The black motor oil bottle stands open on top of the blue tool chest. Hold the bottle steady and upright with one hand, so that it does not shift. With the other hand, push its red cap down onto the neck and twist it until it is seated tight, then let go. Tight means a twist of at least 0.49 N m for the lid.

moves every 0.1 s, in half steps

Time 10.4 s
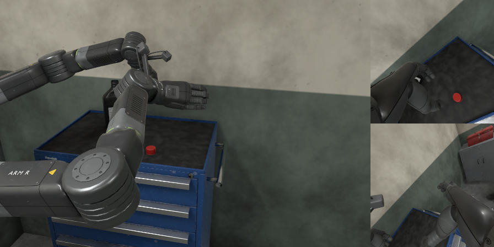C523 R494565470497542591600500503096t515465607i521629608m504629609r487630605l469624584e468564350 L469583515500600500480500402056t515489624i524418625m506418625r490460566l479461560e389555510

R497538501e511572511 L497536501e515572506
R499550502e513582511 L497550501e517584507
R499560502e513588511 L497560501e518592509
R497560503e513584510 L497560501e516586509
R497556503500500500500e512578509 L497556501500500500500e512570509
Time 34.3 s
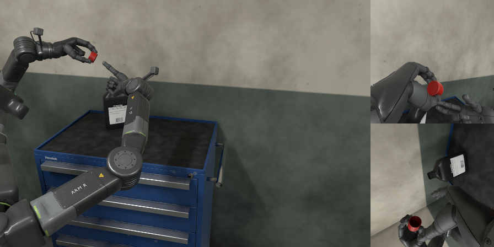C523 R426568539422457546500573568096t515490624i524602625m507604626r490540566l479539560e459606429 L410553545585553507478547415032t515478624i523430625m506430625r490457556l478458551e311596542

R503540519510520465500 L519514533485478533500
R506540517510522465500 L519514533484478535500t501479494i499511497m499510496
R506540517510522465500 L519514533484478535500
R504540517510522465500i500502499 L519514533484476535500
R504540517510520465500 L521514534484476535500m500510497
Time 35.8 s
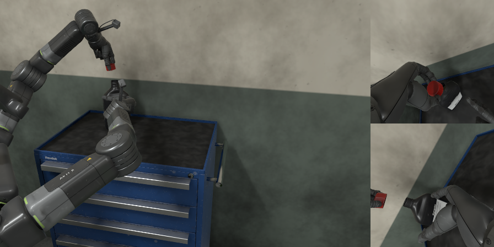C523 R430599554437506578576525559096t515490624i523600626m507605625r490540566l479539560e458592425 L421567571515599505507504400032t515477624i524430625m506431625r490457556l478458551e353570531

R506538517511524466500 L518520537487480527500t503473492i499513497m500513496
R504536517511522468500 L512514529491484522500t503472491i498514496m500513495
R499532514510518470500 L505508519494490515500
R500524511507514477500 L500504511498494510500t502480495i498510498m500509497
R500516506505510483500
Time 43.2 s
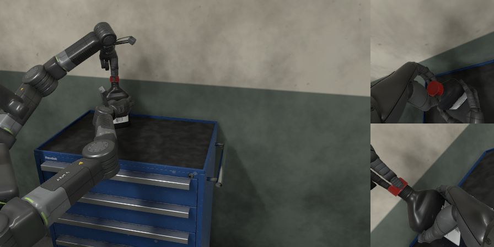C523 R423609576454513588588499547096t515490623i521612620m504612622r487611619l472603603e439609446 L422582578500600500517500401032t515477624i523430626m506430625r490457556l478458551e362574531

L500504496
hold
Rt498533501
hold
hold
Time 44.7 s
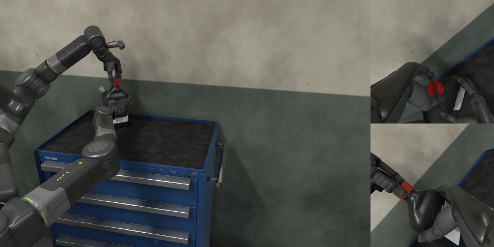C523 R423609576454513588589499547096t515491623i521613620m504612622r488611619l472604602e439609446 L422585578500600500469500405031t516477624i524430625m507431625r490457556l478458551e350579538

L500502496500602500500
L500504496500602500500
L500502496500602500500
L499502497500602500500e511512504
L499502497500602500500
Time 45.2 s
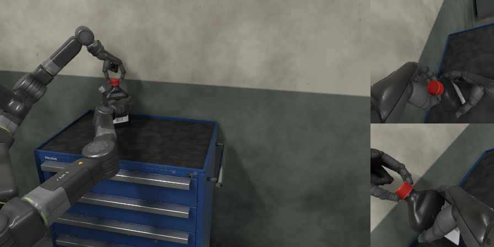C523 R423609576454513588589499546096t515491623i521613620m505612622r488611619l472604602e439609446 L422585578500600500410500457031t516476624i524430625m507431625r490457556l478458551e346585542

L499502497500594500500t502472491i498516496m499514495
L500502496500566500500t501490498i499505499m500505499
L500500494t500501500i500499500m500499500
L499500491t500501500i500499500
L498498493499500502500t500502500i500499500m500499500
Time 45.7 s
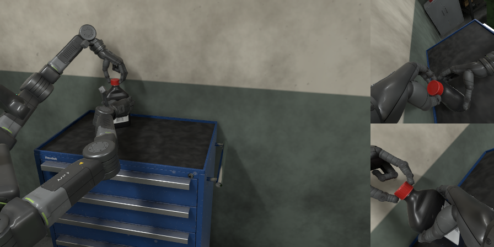C523 R423609576454513588589499546096t515491623i521613620m505612622r488611619l472604602e439609446 L423585578500600500400500500034t516478624i524428625m507429625r490457556l478458551e354583540

L498498495499490502500t500502500i500498500m500498500
L500498496499476502500t500506500i500494500m500495500r500501501l500501501
Rt498530501i499480505m499485502r501488503 L500498496500448500500t500508500i500493500m500492500r500501502
L500498496500420500500t500505500i499496500m500494500r500502506l501502505
L500496496501402498500m500498500r500501504l501501504e459496505
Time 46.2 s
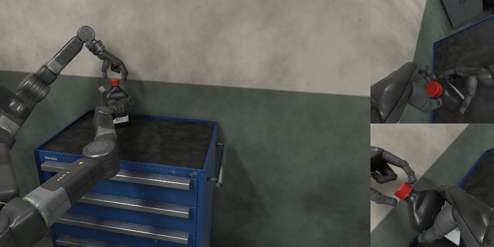C523 R422609576454513588588499547096t515491623i521612620m504612622r488611619l472605602e439609446 L423585577499600499404499471049t515486624i524421625m507421625r490458558l478460552e348585541

L501496496501398498500t500499500r500501507l501502504
L501496498501396498500l501502503
L501498498500396500500r500501504l501501503
L503498499500396500500e539470479
R501498496 L501496498500396500500r500500501
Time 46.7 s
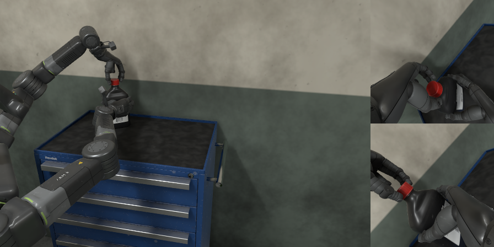C523 R422609576454514588588499547096t515490623i521612620m504612622r488611619l472605602e439609446 L423585578500600499456500410048t515485624i524421625m507421625r490460565l479462558e348580539

L501496498500396500500l500499501
L499496497500396500500
L501498498499400502500e590478452
L499502497499408502500e590470441
L499498497499432502500e572474443
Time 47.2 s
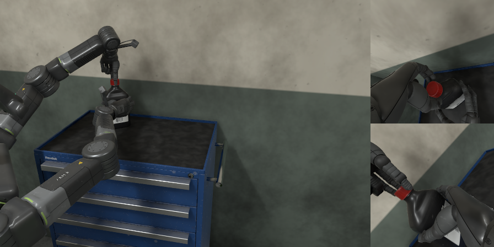C523 R423609576454514588588499547096t515490623i521612620m504612622r488611619l472605602e439609446 L423585578500600499535499406048t515485624i524421625m507422625r490460566l479461559e366573529

L497494497502464501500
Rt497529502m501485503r500488503
hold
L499498497500500500500
hold
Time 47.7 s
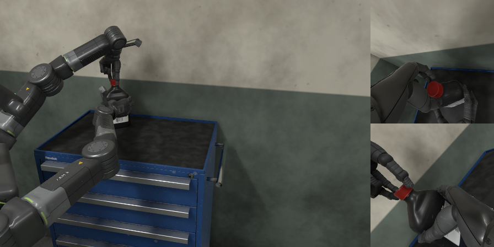C523 R423609576454514588589499546096t515489623i521612620m504611622r487610619l472605602e439609446 L423585578500600500550500413048t515485624i524421625m507422625r490460566l479461559e371571525

hold
hold
Lt500497500i500503500m500503500
Lt500495500i500505500m500505500
Lm500505500
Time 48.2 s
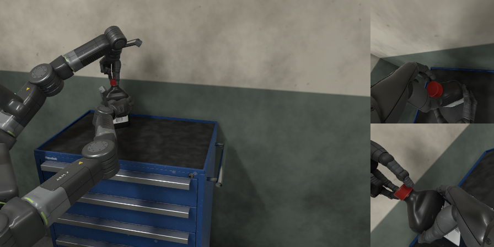C523 R423609576454514588588499547096t515489623i521611620m504611622r487610619l472605602e439609446 L423585578500600500550500413043t515483624i524424625m507424625r490460566l479461559e371571525

Lt500496500i500505500m500505500
Lt500496500i500505500m500505500
Lt500496500i500505500m500505500
Lt500501500i500505500m499500500
Li500505500
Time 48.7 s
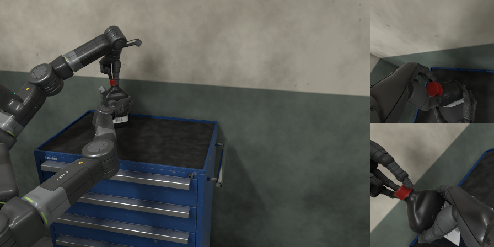C523 R422609576454514588588499547096t515489623i521611620m504611622r487610620l472605602e439609446 L423585578500600500550500413035t515479625i524431625m507428626r490460566l479461559e371571525

Lt500491498i500503499m500505498
Lt502476494i499509497m500512496r500500497l500500498
L500500496500502500500t502474493i499509497m500513496
L500498496500516500500t502474493i498511497m499513496r500500497l501500497
L500498496500534500500t502473491i498513496m500514495r500500497
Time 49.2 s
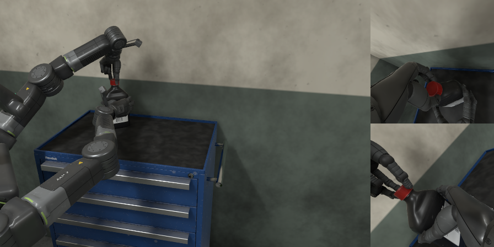C523 R423609576454514588588499547096t515489623i521611620m504611622r487610620l472605602e439609446 L423585578500600500547500412031t516477624i524432625m506430625r490460563l479461557e370571525

L501498498500562500500t502472491r500500497l501499498
L499498497501584498500t502471491m500515495r500500497l500500498e408506541
L500498496501598498500i498514496r500500497l500500498
L500498496501600498500t502467488i498515495m499517493l500500498
L501498496500602500500t503463486i498517495m500518493r500499497l500499498
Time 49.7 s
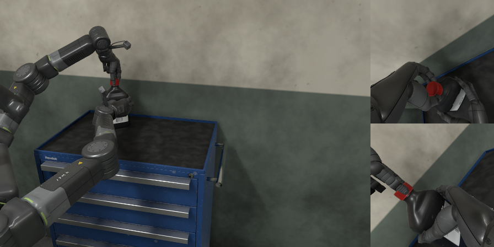C523 R423609576454514588589499546096t515489623i521611620m504611622r487610620l472605602e439609446 L423585578500600500486500401031t516477624i524432625m506430625r490460559l479461554e352573534

L501498496500602500500t503462485i498518494m500519492l500499498e443532529
L500498496500602500500
L500498494501600498500r499499499l500499499
L500498496501602498500
L500498496501600498500
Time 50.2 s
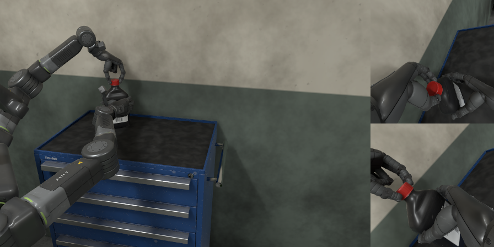C523 R422608576454514588589499546096t515489623i521612620m504611622r487610620l472605602e439609446 L423585577500600499418499443030t516477624i525432625m506430625r490458557l478459551e344581540

L500498496500602500500r500499499l500499499e536510501
Ri500481505m499486502r501488503 L500498496500594500500t502471490i497513496m500514495
L500498496501566498500t500490498i499504499m500505499l501500500
L500498496501532498500t500501500i500499500m500499500r500501501l500501501
L500498496t500501500i501499500
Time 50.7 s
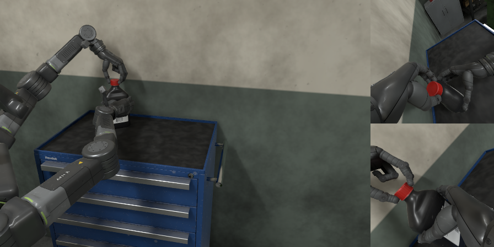C523 R423609576454514588589499547096t515489623i521611620m504611622r488610620l472605602e439609446 L423585577500600499400500500033t516478624i524431625m506430625r490458556l478458551e352581539

Lt500501500i500498500m500498500
Lt500501500i500498500m500498500
Lt499505500i500494500m500494500r500500501l501500501
Lt499506500i500493500m500493500r500501504l501502503
Lt499506500m500495500r500501503l501502505
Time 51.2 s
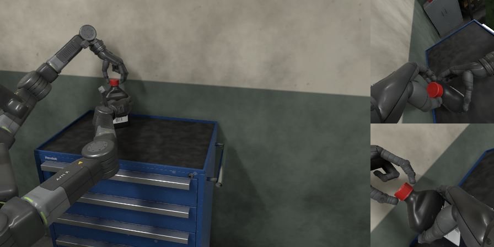C523 R422609576454514588588499547096t515489623i521611620m504611622r488610620l472605602e439609446 L423585577500600499400500501042t516483624i525427625m506425625r490459558l478459552e352581539

Lt499502500i499496500r500499505
Lt500499500r500500505l500500503
Lt500498500l500499503
L499498497500498500500r500501503l500500502
L499498497500490500500
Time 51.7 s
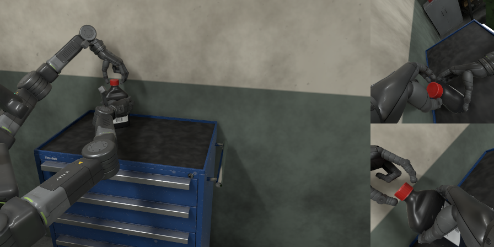C523 R422609576454514588588499547096t515489623i521611620m504611622r488610620l472605602e439609446 L423585577500600499400500500048t515485624i524422625m506422625r490460565l478461558e352581539

L500498496500476500500l501500501
L500496496502442501500
L499496497502410501500e447494503
L501496498500388500500
L501498498500384500500
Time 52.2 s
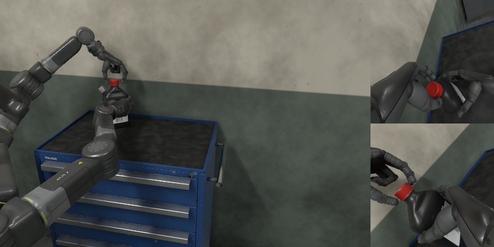C523 R422609576454514588588499547096t515489623i521611620m504611622r488610620l472605602e439609446 L423586577499600500412499452048t515485624i524422625m506422625r490460566l479461559e344581540

L503498499500382500500
L503496499500382500500e534462473
L501496498501382498500
L499496497503388499500
Rm501486502r501487504 L499498497502424501500
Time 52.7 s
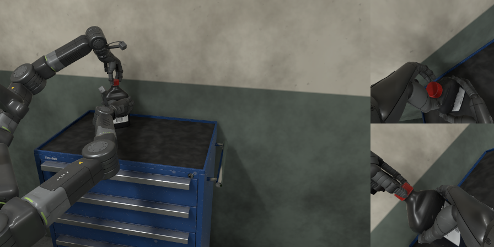C523 R423609576454514588588499547096t515489623i521611620m504611622r487610620l472605602e439609446 L423585578500600500479500402048t515485624i524422625m506422625r490460566l479461559e352573534

L499498497500464500500
L499498497
Rr500485504
hold
hold
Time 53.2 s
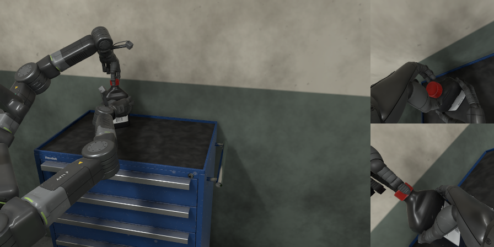C523 R422609576454514588588499547096t515489623i521611620m504611623r488610620l472605602e439609446 L423585578501600500503500400048t515485624i524422625m506422625r490460566l479461559e355572532

Rr501487503 L500498496499502502500
L499498497t500495500i500505501m500505500
hold
Lt500495500i500505500m500505500
Lt500496500i500506500m500505500
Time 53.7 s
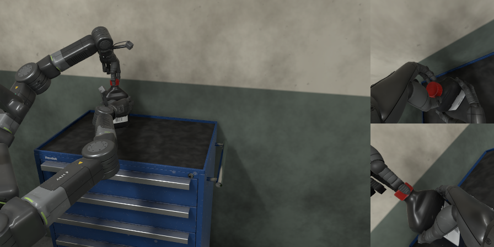C523 R422609576454514588588499547096t515489623i521611620m504611623r488610620l472605602e439609446 L423586578500600500502500400039t515481625i524426626m506426625r490460566l479461559e356572532

Lt500496500i500506500m500505500
Lt500501500i500506500m500505500
Lm501500500
Lt501484497i499507498m500506498r500500499l500500499
Lt502468491i498513496m500512495r500500497l500500497
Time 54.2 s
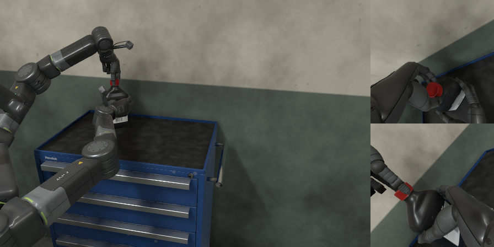C523 R422609576454514588588499547096t515489623i521611620m504611623r488610620l472605602e439609446 L423586578500600500502500400034t516480625i524432626m507430625r490460566l479461559e356572532

Lt503464488i498515495m499515494
L500496496500508500500t502472491i498513496m499513495r500500497
L500496496500522500500r500500497l501499498
L500496496500538500500l501499498
L497496497501546498500t501474492r500500497l500499498e461510517
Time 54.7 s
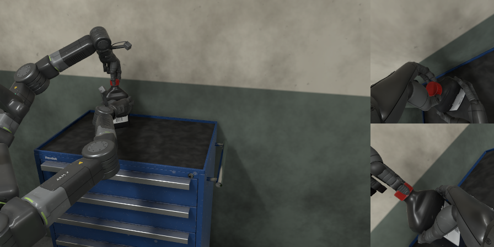C523 R423609576454514588588499547096t515489623i521611620m504611623r488610620l472605602e439609446 L423586578499600499491499400031t516477624i524432625m505430625r490460561l479460555e353573534

L497496497501550498500
Rt498530502m499487502 L500496496501554498500r500499497l500500498
L500496496500558500500t501470490i498516495m500515494
L500496496500560500500t501466487i498517494m500517493r500499498l500499498
L499496497500554500500l500499498
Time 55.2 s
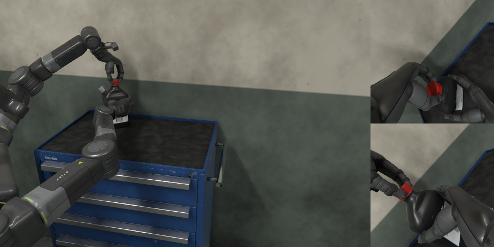C523 R423609576454514588589499546096t515489623i521611620m504611623r488610620l472605602e439609446 L423586578500600500449499414030t517477624i524432625m505431625r490459558l479459553e345577538

L500494496501544498500t500463485i498519493m500518492r499499499
L500494496501536498500m500518493
L500496494500534500500t496464486r500499499e492506503
L500496496500532500500r500499499
L500496496500534500500
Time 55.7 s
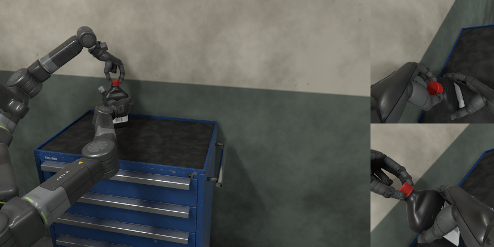C523 R423609576455514588589499546096t515489623i521611620m504611623r488610620l472605602e439609446 L423586578499600500426499433029t522476624i524432625m505432625r490458556l478458551e343579539

L500496496501534498500t492464485i497519494m501516493r500499499
L500496496500534500500
L498496495500534500500t489464485
L500496494500534500500
L498496493500534500500t487464485i498520493
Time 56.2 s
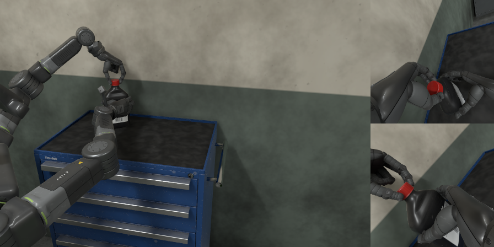C523 R423609576455514588589499545096t515489623i521611620m504611623r488610620l472605602e439609446 L423586578500600500411500453029t525476624i523431625m505433625r490457556l478458551e344581540

L498496493500534500500t486464485
L498496495500536500500
L500496496500536500500t484464485i498521493
Rt497530502m501486502 L498496493500532500500
L498496493
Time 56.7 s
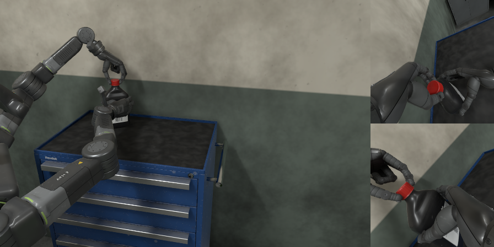C523 R423608576456514589590499544096t515489623i521611620m504611623r488610620l472605602e439609446 L423586578500600500403500476028t526475624i523430625m504433624r490457556l478458551e347582540

hold
hold
L498494493t490472490i499517495m501512495
Lt494491498i500506499m501504499
L498492493t500501500i500499500m500499500
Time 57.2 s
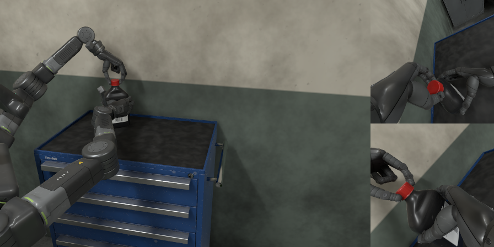C523 R423609576456513589590499544096t515489623i521611620m504611623r488610620l472605602e439609446 L423586578500600500402500478029t527475624i523430626m504433624r490457556l478458551e347582540

Rt497521503i501486504m500490502r500491503 Lt498501500i500499500m500498500
R500498496t499507502i500495502m500497501r500497501l500501500 L498490493t498502500i500499500m500498500
R500498494t500499500i500501500m500501500r500501500 L500490496t498502500i500499500m500498500
Ri500501499m500501499r500501499l500501499 L500486496t497506500i500495500m500495500r500501501l500501501
R501498492t501501500i500502498m500502498r500502498l500502498 L500480496t493512500i500490499m501488500r500503503
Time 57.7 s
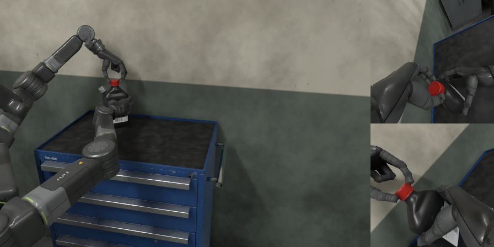C523 R423609576454513588589499546096t515484622i521613619m505613622r488611620l472606601e439609446 L423584577500600500402500480037t526480624i523426626m504429625r490458556l478459551e348581540

Rt500501501i500502498m500502498r500502498l500503498 L495466491t489515500i501490499m502488500r500502506l500502505
R503498493t500498500i500506496m500505496r500504497l500506496 L491454486t492508500r500501504l500501504
R503498493t500490495i500513491m500511492r500509494l500509493 L478448470t496502500r500500503l501502504e493472484
R502496490t504482487i500513490m500513489r500509493l500509493 L463452451t499498500r500499504l501501503
R503496486t500481485i500510493m499511491r500511491l499510490 L449458433
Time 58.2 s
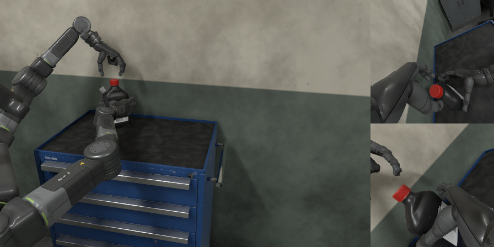C523 R424609575454514588589499547096t516474617i521625611m505623614r488620614l472615594e441609445 L419575573500600500402500480059t516491624i524416625m506417625r490460562l479461557e347576537

R507496477t497490491m499507495 L441464421r500499503
R519498458t498497496m500504498r500507494 L438468417r500500502l500500502
R528496440m500501499l499504496 L443470421t499500500
R531490422m500499500l499504496 L456476437r500501501e458498498
R524486417l499504496 L471482454
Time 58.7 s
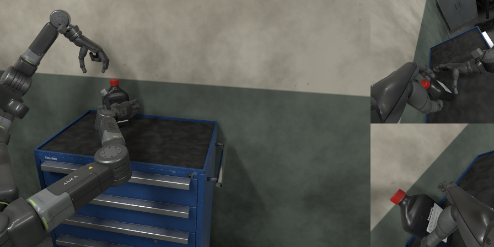C523 R428608565454514588589499546096t516464607i521630607m504630608r488629605l470622587e452609437 L406568556500600500402500480058t515490624i524416625m506417625r490459566l479462559e334577538

R515484429 L484490476
R505488448i500499501
R498490473
R498494488i500499500
hold
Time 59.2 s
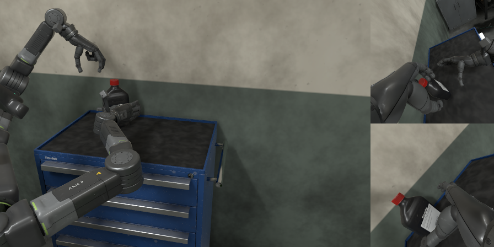C523 R429606554454514588589499546096t516464607i521629608m504629609r488630605l470623586e459608429 L404567554500600500402500480058t515490624i524416625m506417625r490460566l479461559e332576538

hold
hold
hold
hold
hold
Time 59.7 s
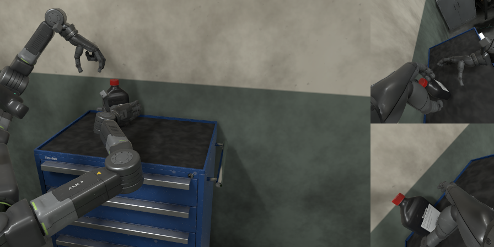C523 R430606554454514588588499547096t516464607i521629608m504629609r488630605l470623586e459608429 L404567554500600500402500480058t515490624i524416625m506417625r490460566l479461559e332576538

hold
hold
hold
hold
hold
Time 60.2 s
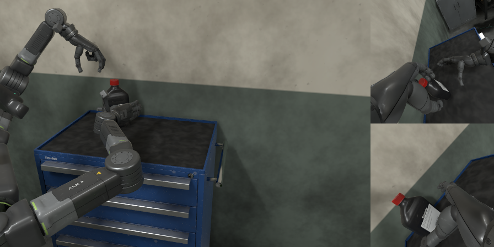C523 R430606554454514588588499547096t516464607i521629608m504629609r488630605l470623586e459608429 L404567554500600500402500480058t515490624i524416625m506417625r490460566l479461559e332576538

hold
hold
hold
hold
hold
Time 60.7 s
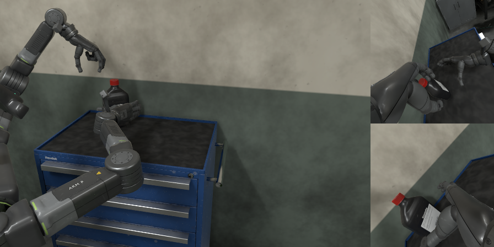C523 R429606554454514588588499547096t516464607i521629608m504629609r488630605l470623586e459608429 L404567554500600500402500480058t515490624i524416625m506417625r490460566l479461559e332576538

done
